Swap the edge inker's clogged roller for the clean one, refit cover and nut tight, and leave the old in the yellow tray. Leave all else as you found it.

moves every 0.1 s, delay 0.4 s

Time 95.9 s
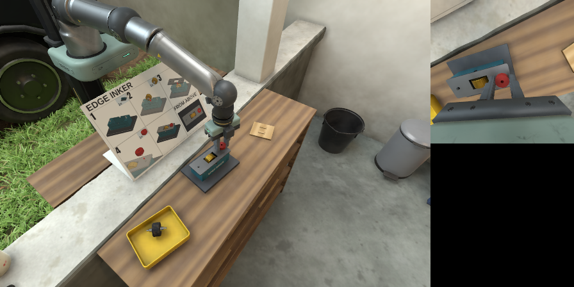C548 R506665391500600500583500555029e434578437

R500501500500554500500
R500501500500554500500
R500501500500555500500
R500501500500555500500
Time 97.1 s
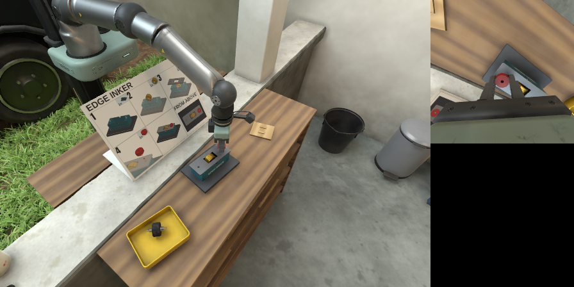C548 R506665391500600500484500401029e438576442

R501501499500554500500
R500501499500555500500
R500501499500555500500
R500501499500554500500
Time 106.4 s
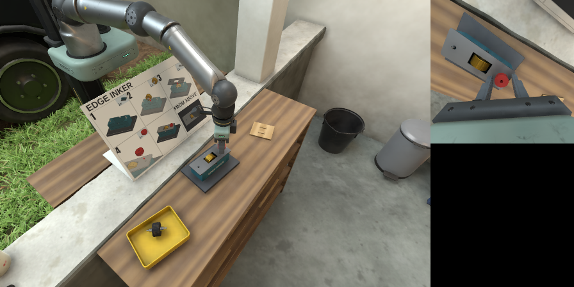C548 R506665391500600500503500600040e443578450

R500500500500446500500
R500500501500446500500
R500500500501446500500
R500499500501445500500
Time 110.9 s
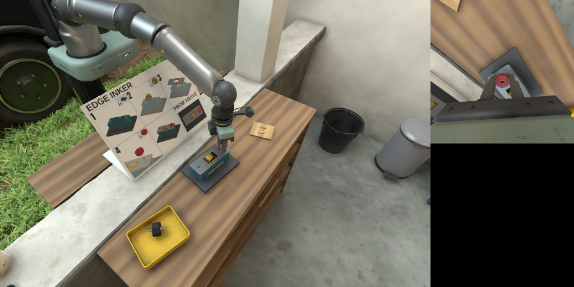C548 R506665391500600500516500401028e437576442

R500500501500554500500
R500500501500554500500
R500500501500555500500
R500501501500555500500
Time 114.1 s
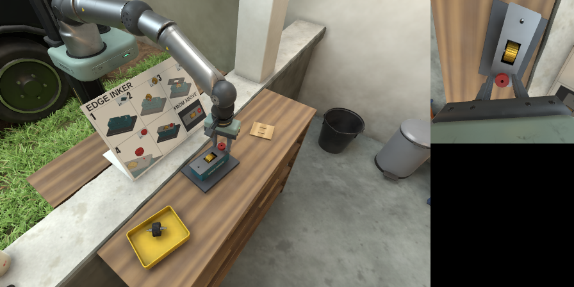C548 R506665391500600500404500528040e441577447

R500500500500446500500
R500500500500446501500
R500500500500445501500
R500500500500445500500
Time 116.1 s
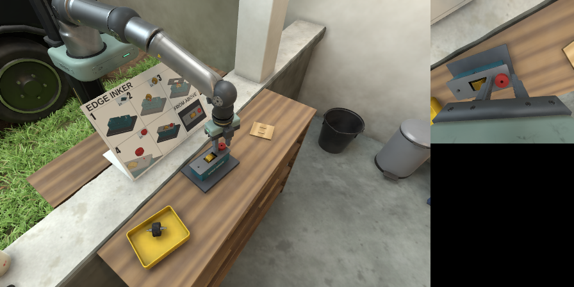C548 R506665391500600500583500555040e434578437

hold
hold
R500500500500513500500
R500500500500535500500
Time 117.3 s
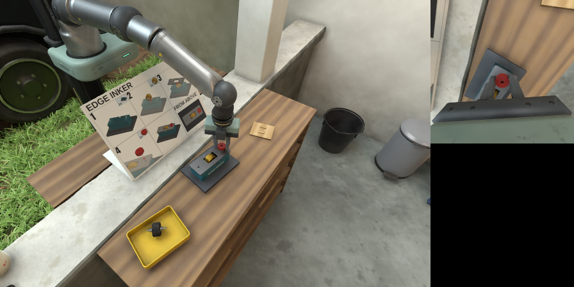C548 R506665391500600500597500474029e435577438

R500500501500554500500
R500500501500555500500e506498509
R500500501500555500500
R500500501500554500500
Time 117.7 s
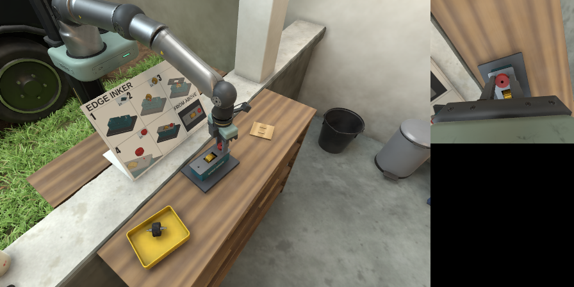C548 R506665391500600500545500411029e437577440

R500500501500554501500
R500500501500554501500
R500500501500554500500
R500500501500555500500
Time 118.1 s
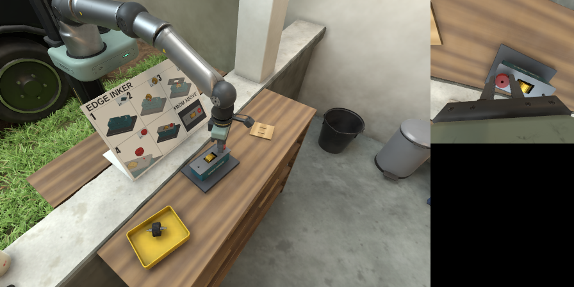C548 R506666391500600500464500407029e439576443

R500500501500554500500
R500500501500554500500
R500500501500554500500
R500500501500554500500
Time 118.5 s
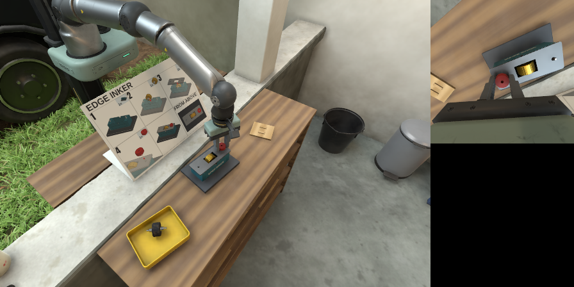C548 R506666391500600500407500463029e440577445

R500500501500554500500
R500500501500554500500
R501500501500555500500
R501500501500555500500
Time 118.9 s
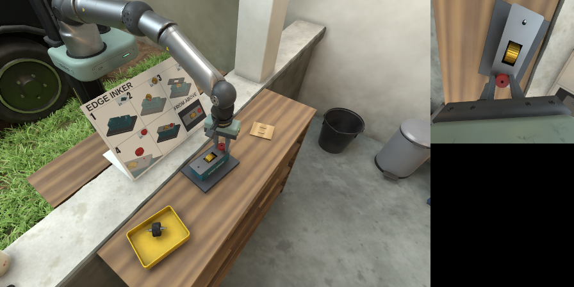C548 R506666391500600500406500535029e442577448

R501500501500542500500
R501500501500519500500
R501500501500505500500
hold
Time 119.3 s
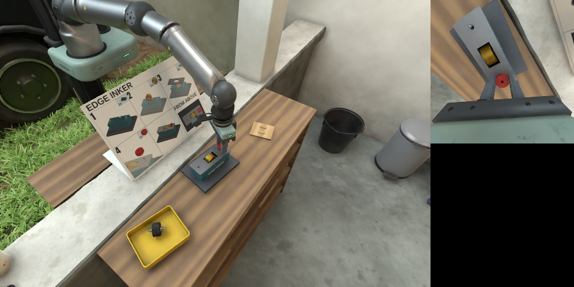C548 R506666391500600500472500596029e443578450

hold
R501500501500499500511
hold
hold
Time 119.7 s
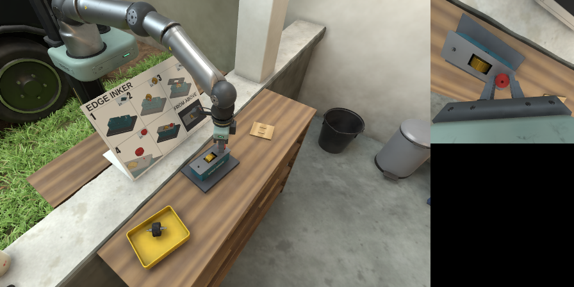C548 R506666391500600500511500599029e444579450

hold
R499500499500488500500
R499500499500466500500
R500500500500452500500
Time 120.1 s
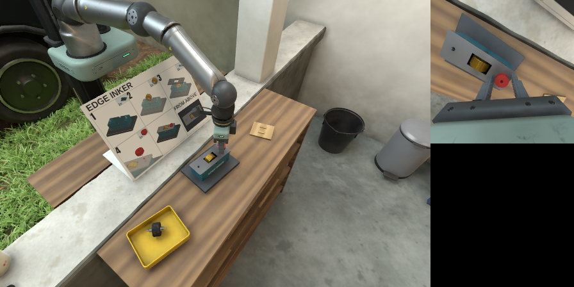C548 R507666391500600500511500599040e444579450

R500500500500448500500
R500500500500447500500
R500500500500447500500
R500500500500447500500
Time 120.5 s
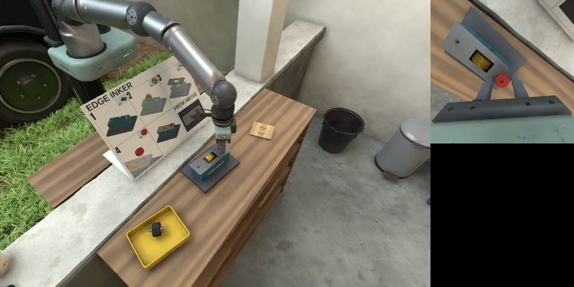C548 R506666391500600500486500599040e443578450

R500500500500447500500
R500500500500448500500
R500500500500448500500
R500499500500447501500
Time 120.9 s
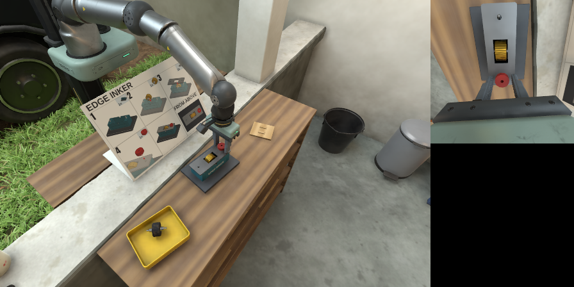C548 R506666391500600500419500559040e442577448

R500499500500447501500
R500500500500447500500
R500500500500447500500
R500500500500447500500
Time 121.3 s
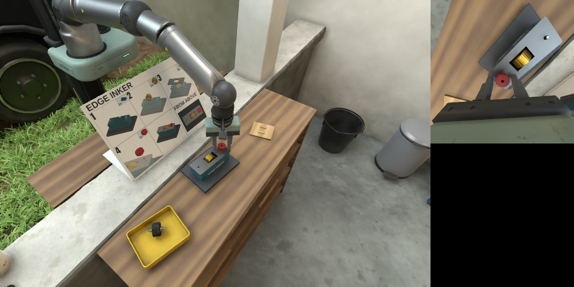C548 R506666391501600500402500483040e440576446

R500501500500447500500
R500500500500448500500
R500500500500448500500
R500500500500447500500
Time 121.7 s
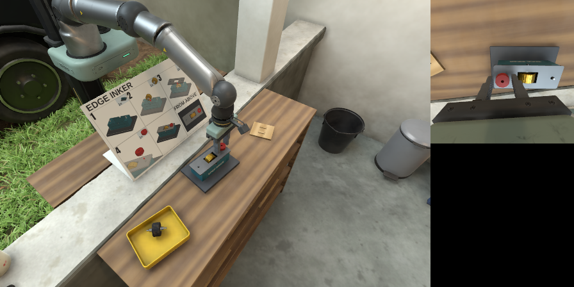C548 R506665391500600500445500417040e439576443

R500500500500447500500
R500500500500447500500
R500500500500447500500
R500500500500448500500
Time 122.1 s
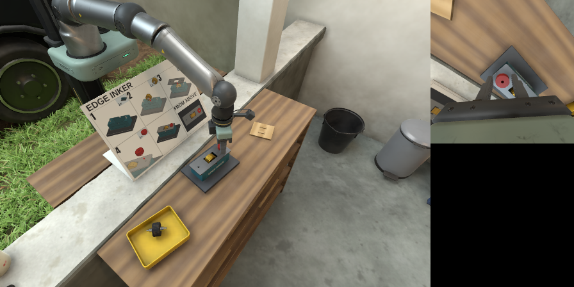C548 R506666391500600500522500402040e437576441

R500500500500448500500
R500500500500459500500
R500500500500480500500
hold
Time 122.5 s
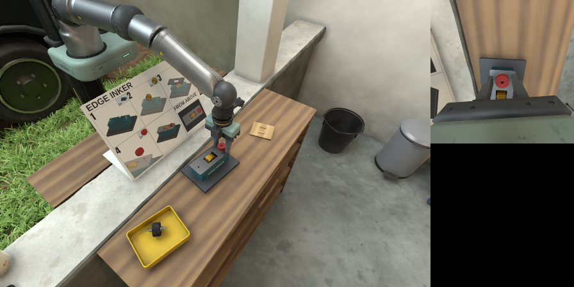C548 R506666391500600500586500449040e436577439

hold
R500501500500501500460
hold
hold
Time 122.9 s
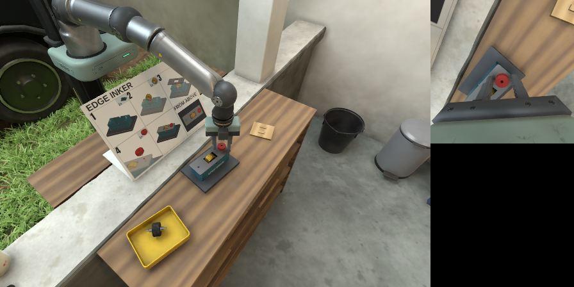C548 R506665391500600500600500504040e435578438

hold
R500500500500504500500
R500500500500522500500
R500500500500542500500
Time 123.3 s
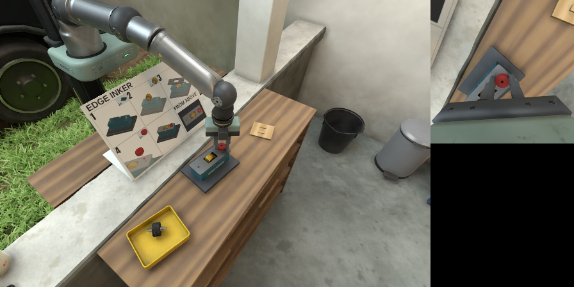C548 R506666391500600500600500504028e435578438

R500500500500551500500
R500500500499553500500
R500500500499553500500
R500500500500553500500
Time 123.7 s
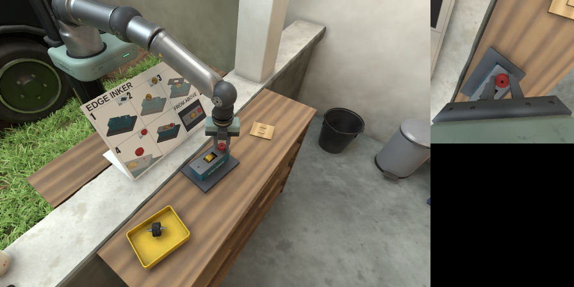C548 R506666391500600500599500489028e435577438

R500500500500553500500
R500500501500553500500
R500500501500553500500
R500500501500552500500
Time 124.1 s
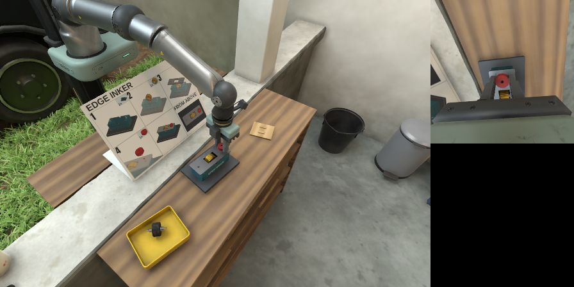C548 R506666391500600500562500421028e436577440

R500500501500552500500e507500508
R500500501500553500500
R500500501500553500500
R500500501500553500500
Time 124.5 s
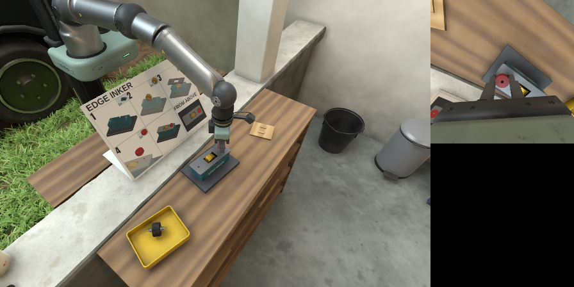C548 R506666391500600500485500401028e438577442

R500500501500553500500
R500500501500553500500
R500500501500553500500
R500500501500553500500
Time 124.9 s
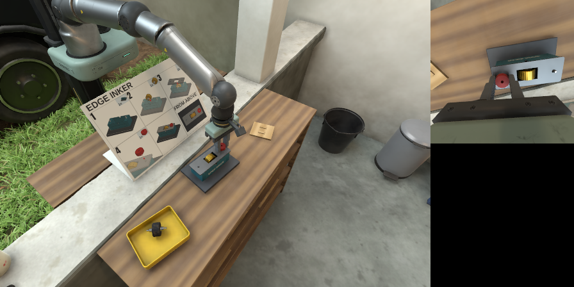C548 R506666391500600500419500442028e440577445

R500500501500553500500
R500500501500553500500
R501500501500553500500
R501500501500554500500
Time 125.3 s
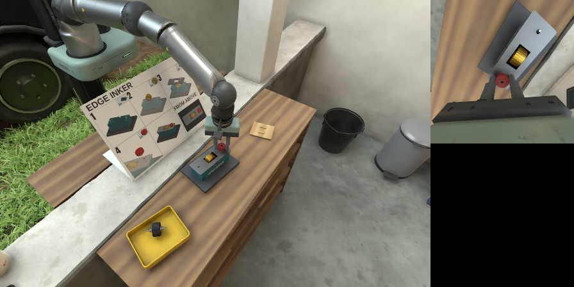C548 R506666391500600500402500519028e441577447

R501500501500554499500
R499500500500551500500
R499500500500532500500
R500500501500512500500
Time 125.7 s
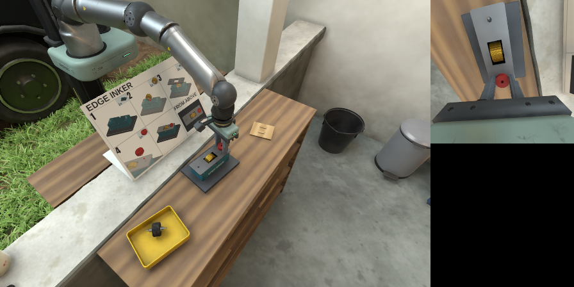C548 R506666391500600500445500583028e443578449

hold
hold
R500500501500502500522
hold
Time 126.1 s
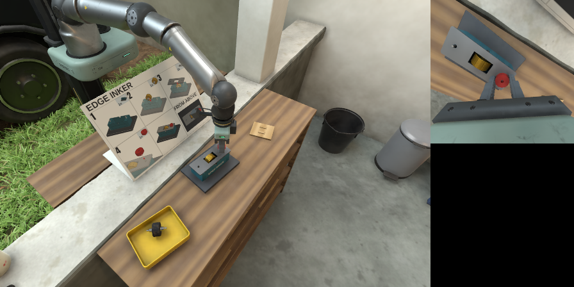C548 R506666391500600500507500600029e444579450

hold
hold
R499499499
R499494499
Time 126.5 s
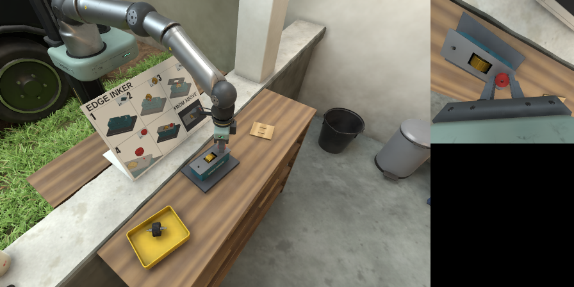C548 R506666391500600500509500600034e444579450

R500488500500499500500
R499483500500493500500
R496482500500485500500
R493488499500473500500
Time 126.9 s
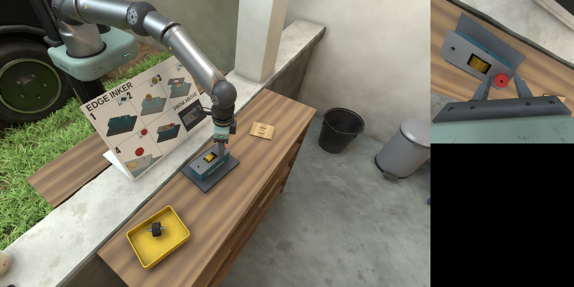C548 R506666391500600500511500599050e444578450

R490497499499463500500
R489501498499459500500
R489500499499457500500
R489501499499457500500
